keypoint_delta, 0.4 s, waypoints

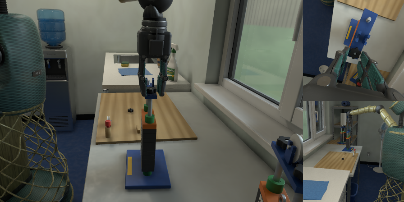R 9 182 595, 1 100 0, 99 -1 15, 34. Base. Camera 494, 1 35 94, 100 -4 0

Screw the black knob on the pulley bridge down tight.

R509500505516500475484500524 B500500500
